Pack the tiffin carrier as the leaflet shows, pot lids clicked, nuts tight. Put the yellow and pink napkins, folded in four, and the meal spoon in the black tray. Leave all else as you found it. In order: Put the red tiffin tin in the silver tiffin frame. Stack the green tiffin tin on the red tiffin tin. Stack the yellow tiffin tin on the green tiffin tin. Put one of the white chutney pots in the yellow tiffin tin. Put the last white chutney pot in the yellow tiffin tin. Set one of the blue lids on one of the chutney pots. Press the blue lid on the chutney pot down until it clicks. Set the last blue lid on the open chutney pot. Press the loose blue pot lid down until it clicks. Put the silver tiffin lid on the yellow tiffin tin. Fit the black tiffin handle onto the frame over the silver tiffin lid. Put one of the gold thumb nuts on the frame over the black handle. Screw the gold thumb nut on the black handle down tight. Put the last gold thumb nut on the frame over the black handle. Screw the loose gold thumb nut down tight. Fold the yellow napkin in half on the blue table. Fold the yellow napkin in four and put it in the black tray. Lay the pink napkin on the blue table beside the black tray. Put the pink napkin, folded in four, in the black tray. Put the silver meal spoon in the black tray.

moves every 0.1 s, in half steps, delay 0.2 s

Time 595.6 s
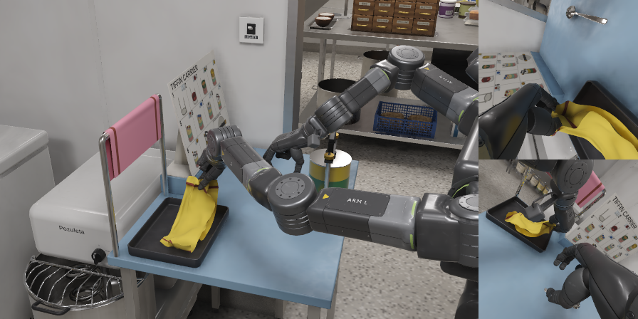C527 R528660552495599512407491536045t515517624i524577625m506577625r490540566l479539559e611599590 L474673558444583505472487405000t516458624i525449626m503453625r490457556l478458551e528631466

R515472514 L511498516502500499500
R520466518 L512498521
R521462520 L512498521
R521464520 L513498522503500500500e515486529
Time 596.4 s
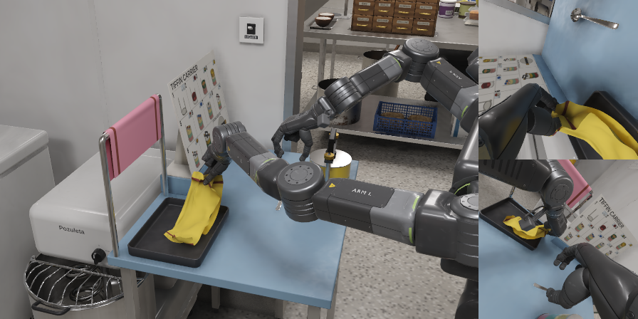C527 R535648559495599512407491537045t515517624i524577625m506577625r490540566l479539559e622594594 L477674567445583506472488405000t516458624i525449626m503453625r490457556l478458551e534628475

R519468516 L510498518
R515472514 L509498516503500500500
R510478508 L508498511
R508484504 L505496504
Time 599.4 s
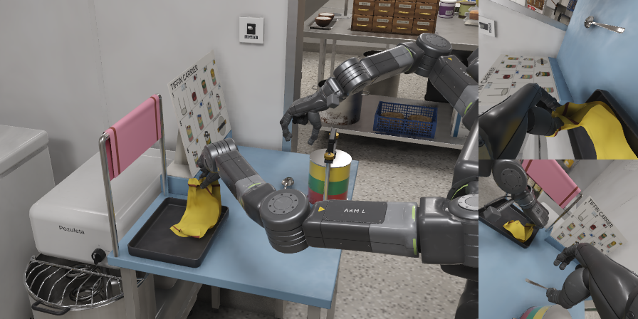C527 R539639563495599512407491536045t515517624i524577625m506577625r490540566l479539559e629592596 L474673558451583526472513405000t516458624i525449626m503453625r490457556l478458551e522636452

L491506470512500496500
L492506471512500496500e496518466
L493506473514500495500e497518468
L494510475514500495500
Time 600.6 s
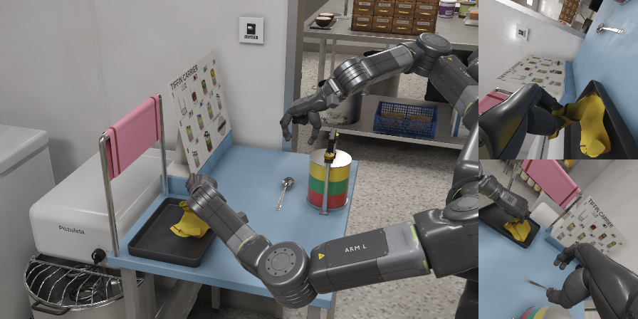C527 R539639563495599512407491536045t515517624i524577625m506577625r490540566l479539559e629592596 L470680544458576550474543413000t516458624i525449626m503454625r490457556l478458551e524653435

L497514482514500495500
L497512482512500496500
L497510485510500498500
L498508490509500499500
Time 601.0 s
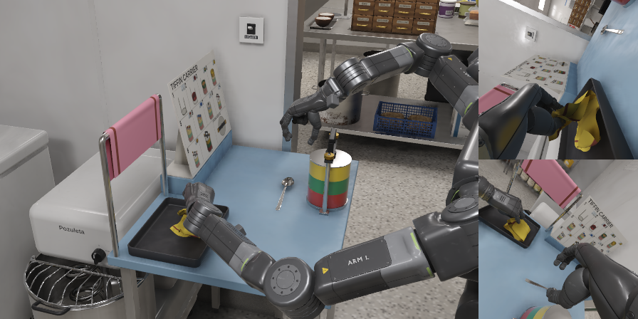C527 R539639563495599512407491536045t515517624i524577625m506577625r490540566l479539559e629592596 L469683541460572557476551418000t516459624i525449626m503454625r490457556l478458551e527659433

L500506493506498498500
L499502496
hold
hold
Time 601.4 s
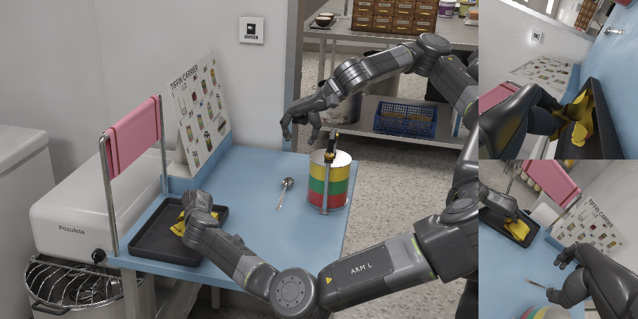C527 R539639563495599512407491536045t515517624i524577625m506577625r490540566l479539559e629592596 L468685540461569561477556421000t516459624i525449626m503454625r490457556l478458551e529662433

hold
L503500498503500500500
L502502496504500499500
L501506494508502497500
L501506494510502498500
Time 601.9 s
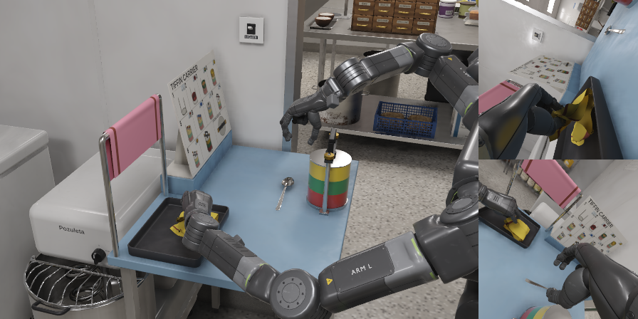C527 R539639563495599512407491536045t515517624i524577625m506577625r490540566l479539559e629592596 L468686539461569561477557421000t516459624i525449626m503454625r490457556l478458551e530663433

L501510494510500498500
L500510493510498498500
L501508494509500499500
L502508496508500497500
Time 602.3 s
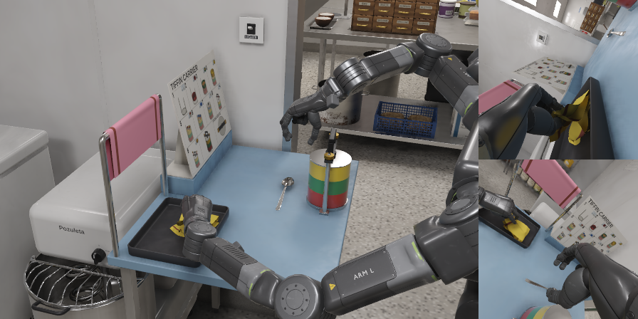C527 R539639563495599512407491536045t515517624i524577625m506577625r490540566l479539559e629592596 L468688539463565566478563425000t516459624i525449626m503454625r490457556l478458551e532667434

L500504497506500498500
L500502497504500499500
hold
hold
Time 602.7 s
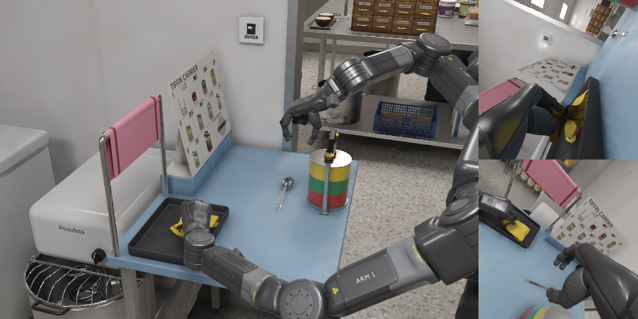C527 R539639563495599512407491536045t515517624i524577625m506577625r490540566l479539559e629592596 L468689538464562569479567429000t516459624i525449626m503454625r490457556l478458551e534669435

L502498499
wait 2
L502496499t501482493i496512496m502507496r500500501
L503494500t500490496i498506497m503502497r500502503l501502502
L504494502t499502500i499493501m503491500r500502506l500501504
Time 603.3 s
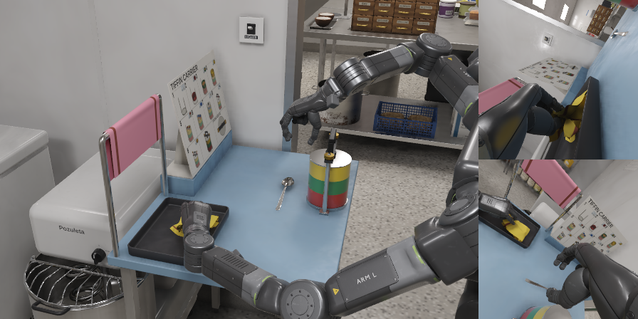C527 R539639563495599512407491536045t515517624i524577625m506577625r490540566l479539559e629592596 L468690538464562570479567429000t516459624i525448626m503454625r490457556l478458551e534669436

L504494502i500495501m502493500r500502509l500502505
L502492503t499507500i499490499m501488500l500501504
L502492503t499503501i500495499m501496501l500500502
L503492505t500506500i500490499m500494500l500500502
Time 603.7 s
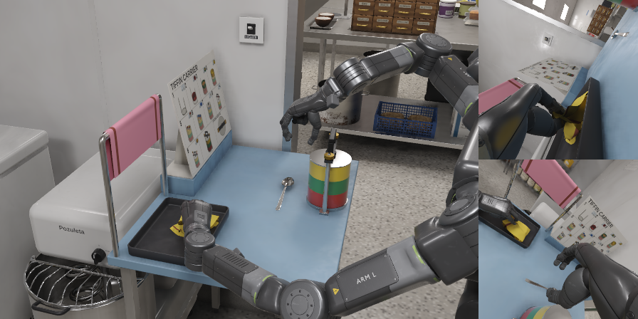C527 R539639563495599512407491536045t515517624i524577625m506577625r490540566l479539559e629592596 L468689539464562569479567429001t515461624i524445627m506445625r490460564l478461556e534669436

L505494504t500502500i500498499m500499500
L505492504t500507500i500494500m500493500l500500502
L504494502t500502500i500499500m500498500
L502492503t500507500i500494500m500493500l501500501
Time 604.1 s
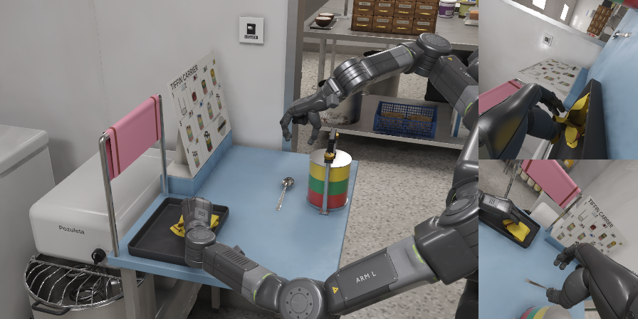C527 R539639563495599512407491536045t515517624i524577625m506577625r490540566l479539559e629592596 L469688540464562569479567429013t515467624i524439625m506439625r490460566l478461558e534668436

Lt500502500i500499500m500498500l501501501
L502494496t500507500i500494500m500494500
L501494487t500502500i500498500m500498500
L499494481t500504500i500496500m500496500
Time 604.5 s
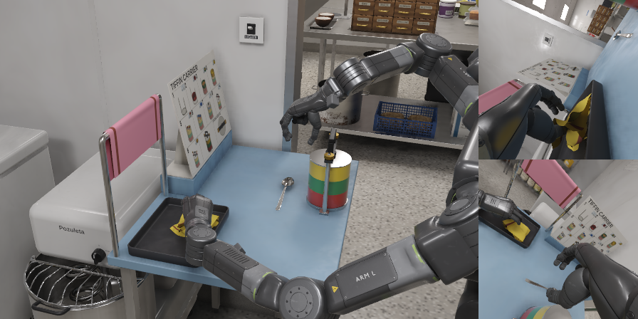C527 R539639563495599512407491536045t515517624i524577625m506577625r490540566l479539559e629592596 L469687540464562570479567429023t515472625i524434625m507434625r490460566l479461559e534668436

L498496480m500499500e495496482
L497494478t500503500i500497500m500497500
L497494478
L497496478
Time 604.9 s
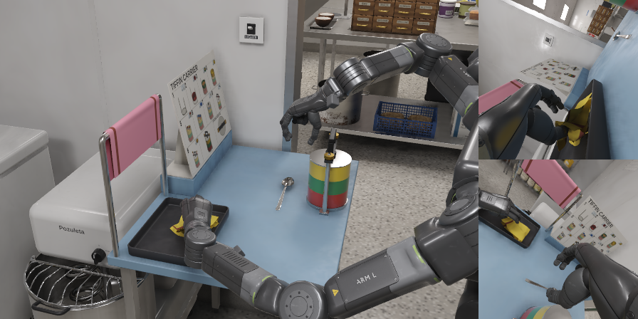C527 R539639563495599512407491536045t515517624i524577625m506577625r490540566l479539559e629592596 L468686537463562569479567429031t515476624i524430625m507431625r490460566l479461560e533668432

L497494478t501501500i500499500m500499500
L498492480
L497496482t500501500
L498498487t500501500
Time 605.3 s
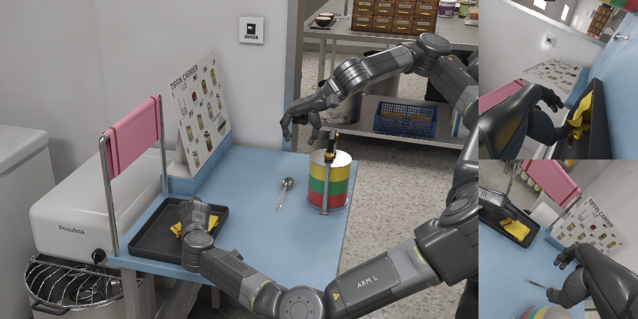C527 R539639563495599512407491536045t515517624i524577625m506577625r490540566l479539559e629592596 L467685532464562570479567429034t515477624i524429625m507429625r490460566l479461560e533668429

L500496490
hold
hold
hold
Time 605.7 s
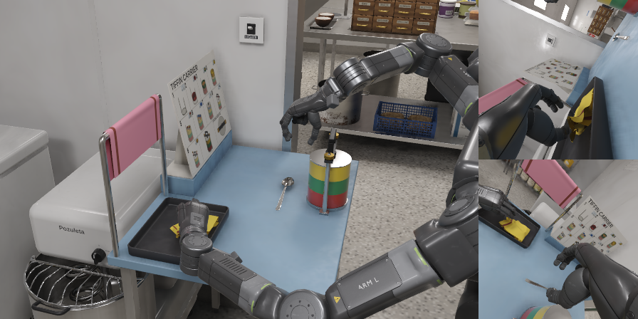C527 R539639563495599512407491536045t515517624i524577625m506577625r490540566l479539559e629592596 L467685530464562570479567429034t515478624i524429625m507429625r490460566l479461560e533668427

L502486486498500501500
L504474475493500500500
L505474469488498494500
L507482475485494486500
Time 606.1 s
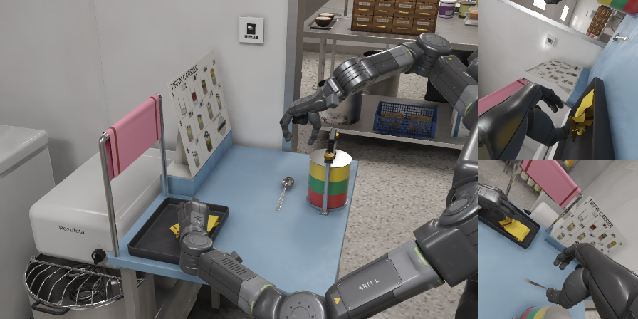C527 R539640563495599512407491536045t515517624i524577625m506577625r490540566l479539559e629592596 L467683528463563568479566428035t515478624i524429625m507429625r490460566l479461560e532667423

L507488483483492480500
L506492488482492478500
L506492491482492478500
L508494490482492478500e475448486
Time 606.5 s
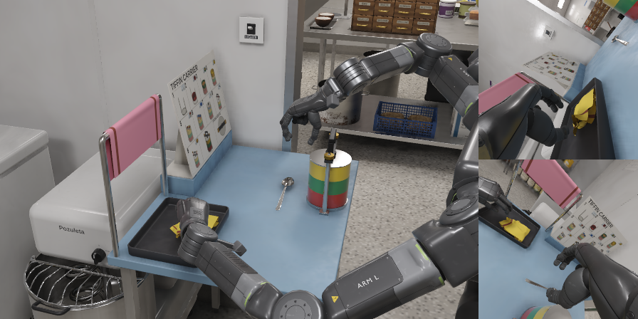C527 R539639563495599512407491536045t515517624i524577625m506577625r490540566l479539559e629592596 L469681524469575558490559419035t515478624i524429625m507429625r490460566l479461560e527659416

L506494488482490478500
L508494487481490477500
L509496489481492477500
L508496490482492478500
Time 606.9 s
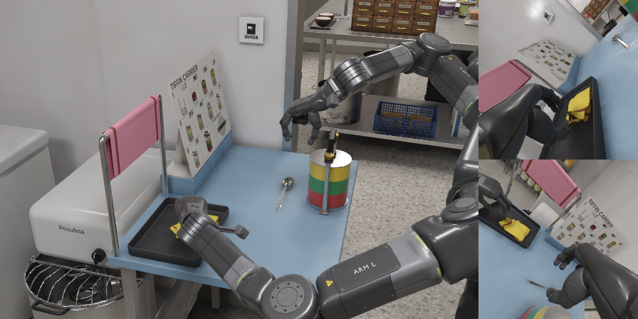C527 R539639563495599512407491536045t515517624i524577625m506577625r490540566l479539559e629592596 L470681521479586546505548412035t515478624i524429625m507429625r490460566l479461560e523649414

L505496489483492480500
L505494489485492481500
L504496492488494486500
L505496494493496490500
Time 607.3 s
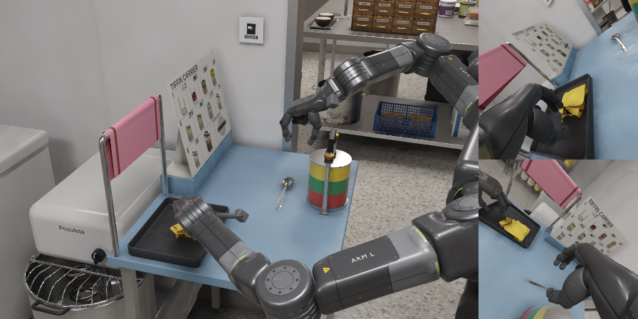C527 R539640563495599512407491536045t515517624i524577625m506577625r490540566l479539559e629592596 L471681518490593534516535408035t515478624i524429625m507429625r490460566l479461560e520643414

L503498498497498495500
hold
L503498500
hold
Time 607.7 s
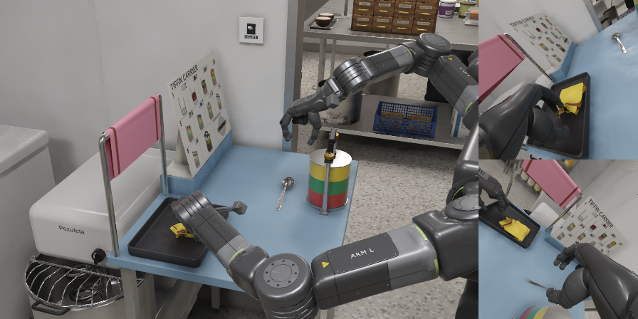C527 R539639563495599512407491536045t515517624i524577625m506577625r490540566l479539559e629592596 L472681518494595531520531407035t515478624i524429625m507429625r490460566l479461560e520641415

hold
Lt504498500i500496500m500499500
Lt527486498i502477499m500486503r500501504l500500501
Lt547465486i503454492m500459502r498491534l500500514
Lt547447469i502444481m499441492r494450554l492478540
Lt522438457i501454475m498440478r493406533l482436537
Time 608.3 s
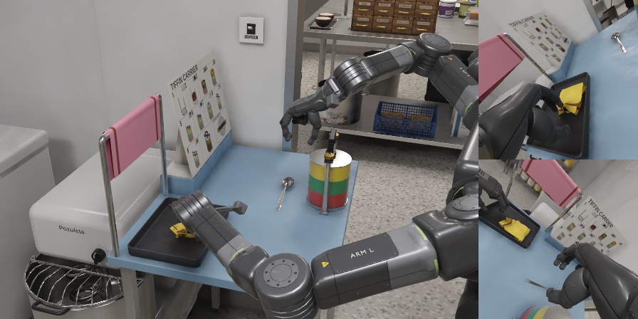C527 R539639563495599512407491536045t515517624i524577625m506577625r490540566l479539559e629592596 L472681518494595531519531407039t531471624i525415626m507420627r490461569l479461560e520641415

Lt496450462i500477483m498463480r494405497l478420510
Lt486470477i500491492l487441489
Lt490489492i500494494m499491492l497477487
Lt494496498m500494493r500495494l502492493
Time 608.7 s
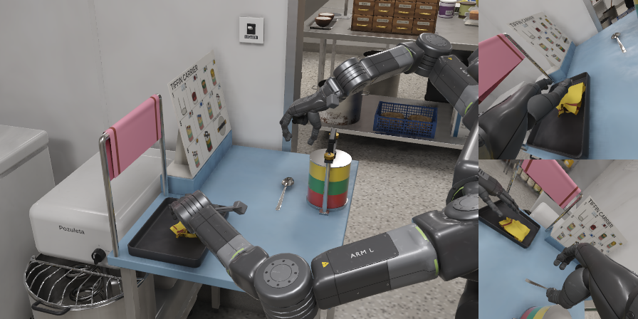C527 R539639563495599512407491536045t515517624i524577625m506577625r490540566l479539559e629592596 L472681518494595531519531407031t565404579i527362602m505354609r483366607l459393598e520641415

L498504497498504501500t496499501l501495495
L491518494497510500500i500499498m500498498
L481538491494518499500
L472554488492526499500t500499499
